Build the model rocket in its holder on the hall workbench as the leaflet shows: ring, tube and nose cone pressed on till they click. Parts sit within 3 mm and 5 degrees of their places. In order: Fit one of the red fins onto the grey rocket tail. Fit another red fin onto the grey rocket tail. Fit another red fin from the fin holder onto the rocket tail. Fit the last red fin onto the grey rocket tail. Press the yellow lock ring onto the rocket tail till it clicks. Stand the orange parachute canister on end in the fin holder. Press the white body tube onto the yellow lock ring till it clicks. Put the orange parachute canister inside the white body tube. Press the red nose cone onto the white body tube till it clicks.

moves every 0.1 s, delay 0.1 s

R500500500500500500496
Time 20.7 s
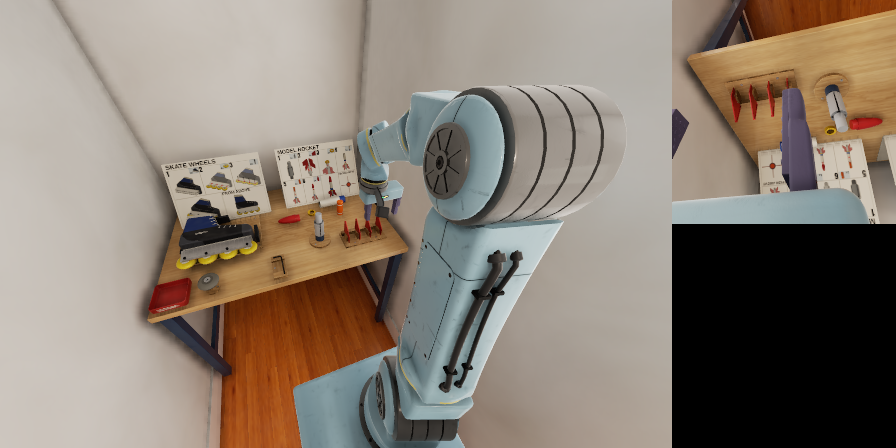C542 R522599367500600501405500468072e533519292

R501502504
R503504511500500500487
R507512523
R510522535500500500485
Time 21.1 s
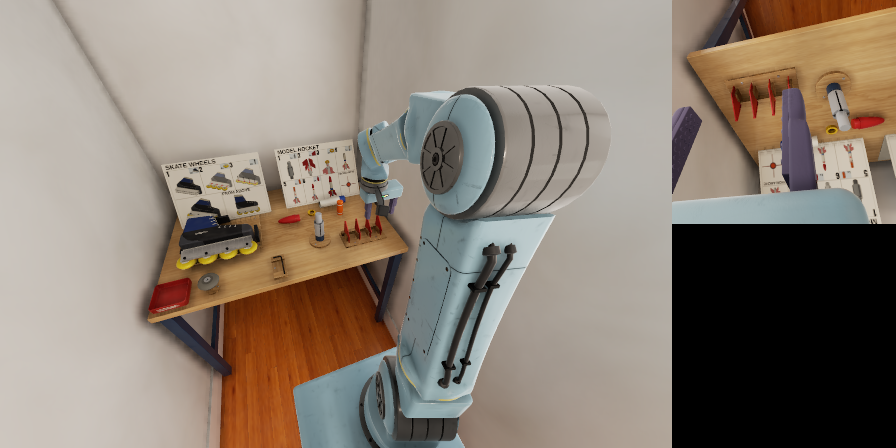C542 R523601371500600501405500468058e533520294

R512529544
R513532547500500500484
R514533547
R514534548500500500484
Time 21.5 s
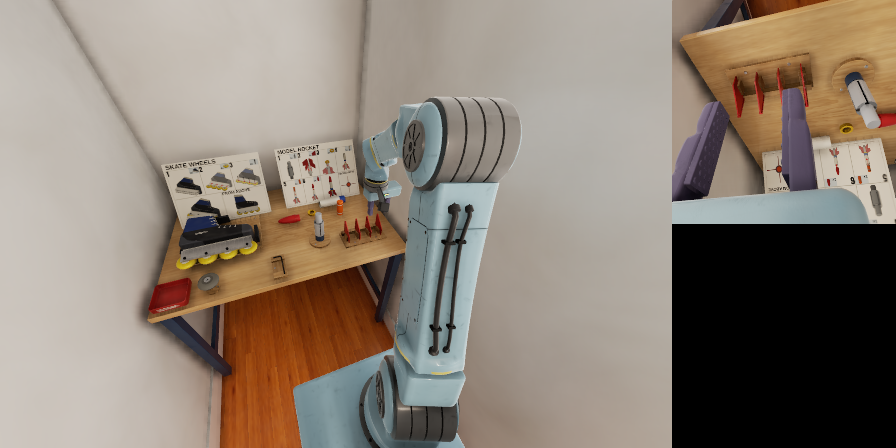C542 R529613389499600500405499467036e534526313

R513534548
R513535548501500499491
R513536548
R512535547
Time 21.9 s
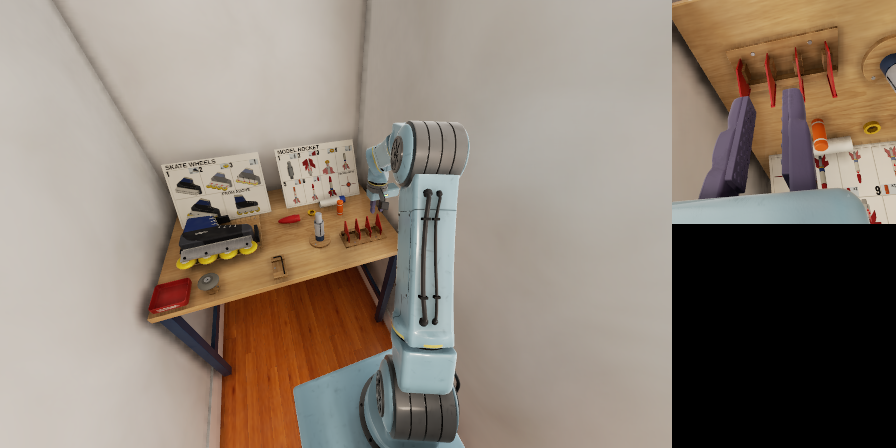C542 R534628410500600500405500467020e536539335

R513535547
R514535547
R515535545500500500500
R516537543
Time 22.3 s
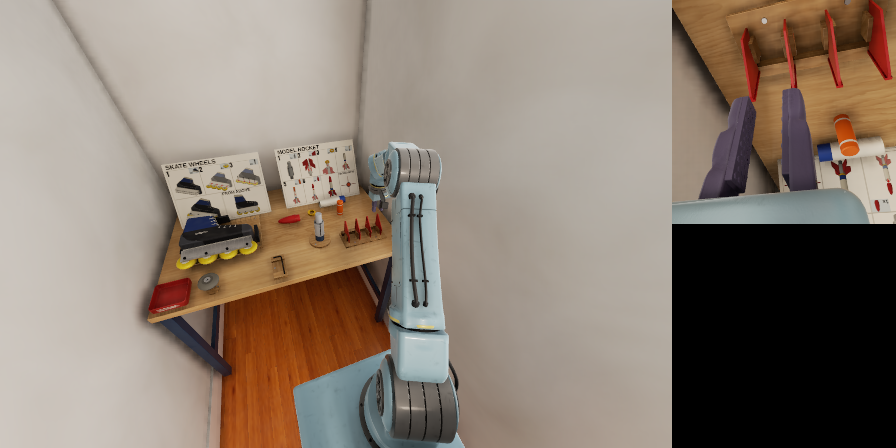C542 R540643431500600500405500467020e539558354

R513535532
R508531518
R503520508
R500508503
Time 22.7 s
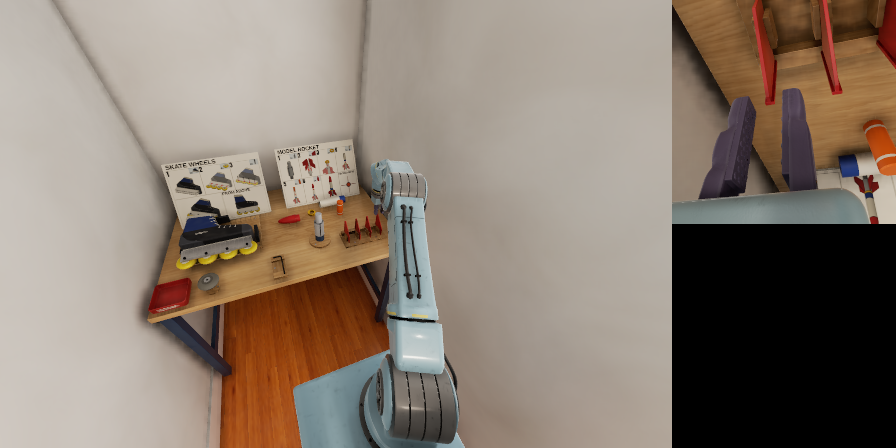C542 R545657442500600499405500467020e541578365

hold
hold
R501501500
R504507500
R507513501
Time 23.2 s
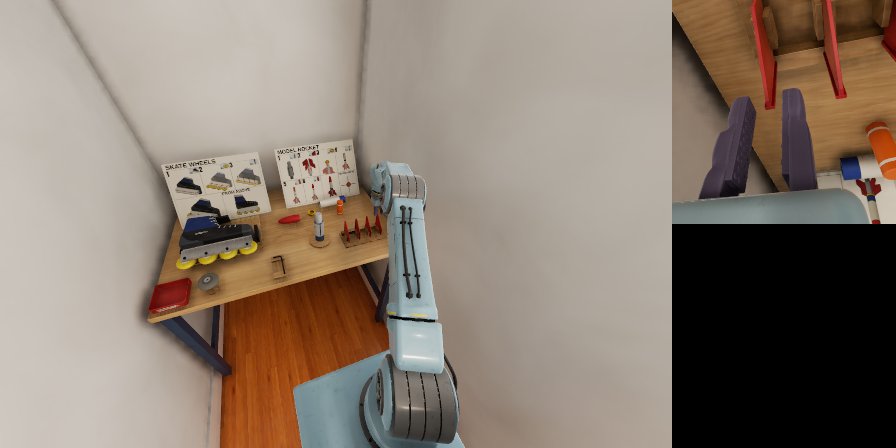C542 R545658442500600500405500468020e542580366

R507516502
R505514502
R503509501
hold
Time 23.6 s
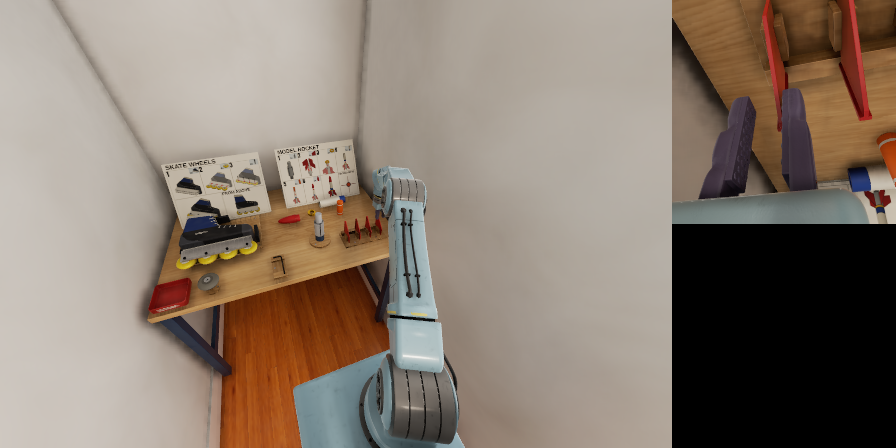C542 R548664443500600500405500467020e543584367

hold
R500499500500500500480
hold
hold
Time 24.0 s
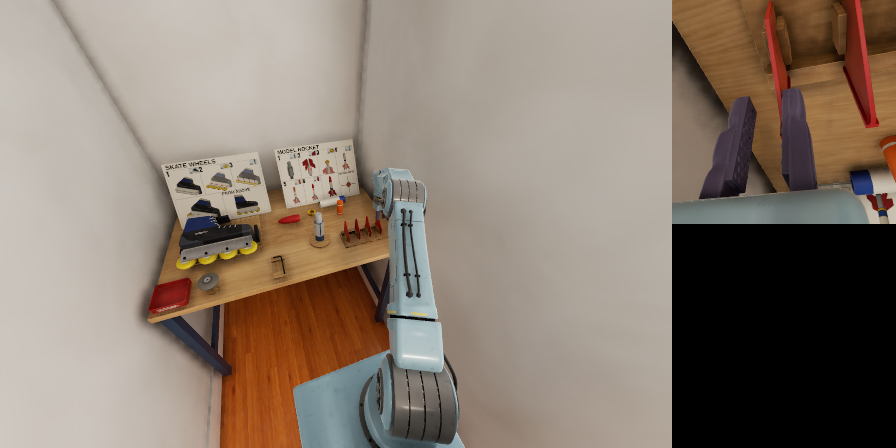C542 R548665443500600500405500468018e543584368

hold
hold
hold
hold
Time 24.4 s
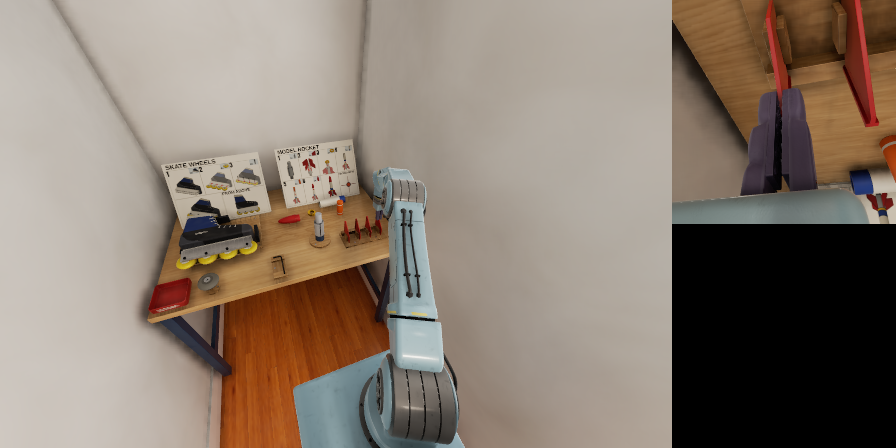C542 R548665443500600500405500468002e543584368

hold
R500485500
R499468500500499500500
R490456497500492500500
R479455495500484500500
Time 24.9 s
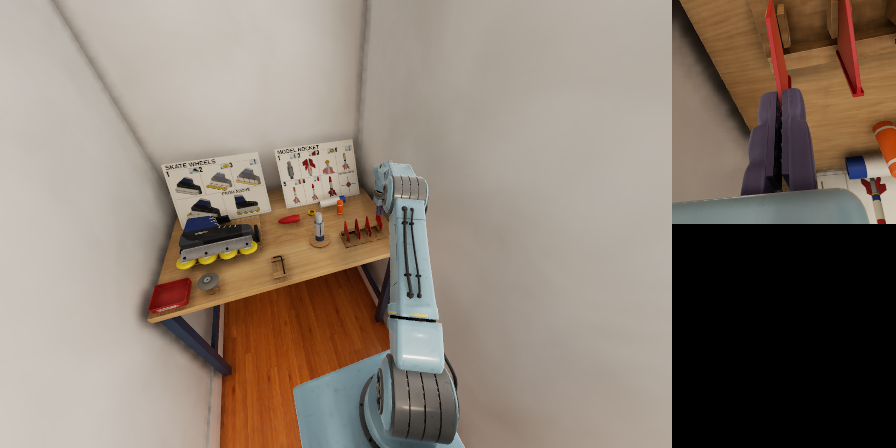C542 R547656443500600500406500466002e543581366

R465458492500476500500
R454467489499470500500
R446479488499463500500
R443489488499458500500
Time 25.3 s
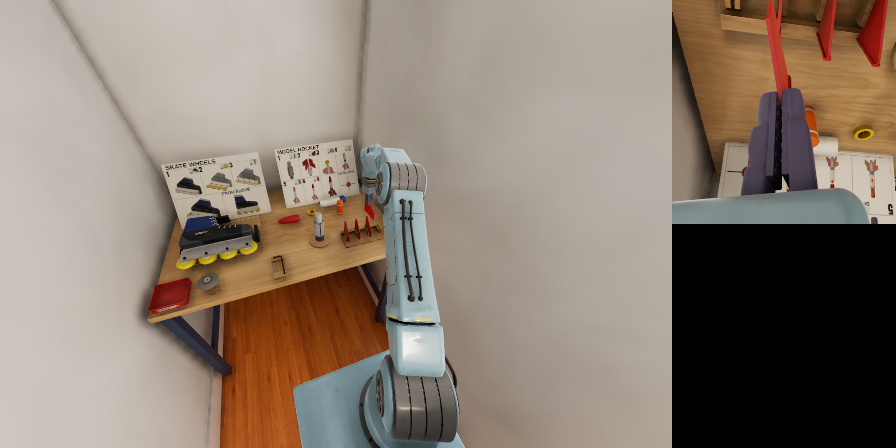C542 R531640439500600500427500432002e537569361

R442495488500456500500
R441497488500456500500
R443499488499458500500
R447501489499459500500
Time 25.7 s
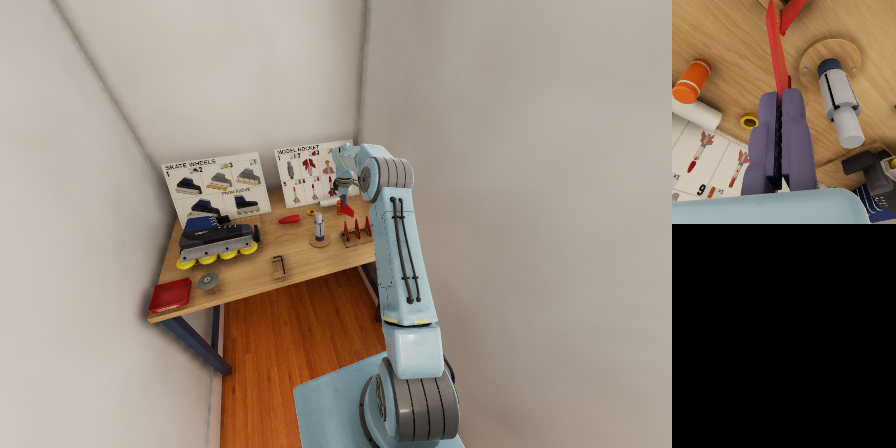C542 R506637434501600500484500401002e528565358

R461506492500464500500
R477510495500473500500
R491508498499486501500
R497503499
